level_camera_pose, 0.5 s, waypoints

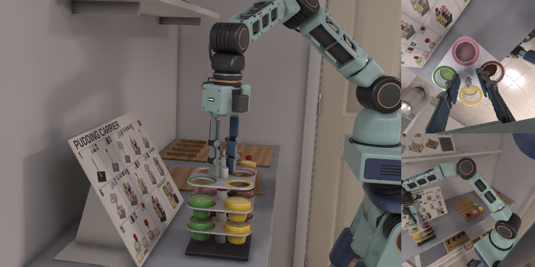R 58 279 1009, -1 100 1, 71 0 71, 42. Base. Camera 474, 1 20 98, 100 -3 0
R515570502499600501571500571042 B500500500

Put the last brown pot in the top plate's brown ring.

R510565509499600501570500571042
